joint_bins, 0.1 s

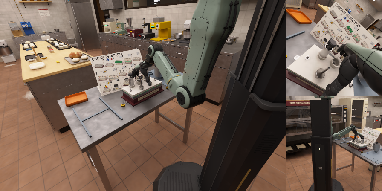R joints 58 1 116 10 -80 -14, 384 -383 115, 2 -2 -100, 74 -67 3, 115, tips 19 -34 135, 27 144 136, 5 144 138, -16 144 134. Torso joints 747. Base. Camera 211 472 535, 16 -83 -53, -99 -15 -6

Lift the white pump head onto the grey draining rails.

128 126 124 128 134 127 255 128 128 128 128 127 129 128 128 128 128 128 128 128 128 128 128
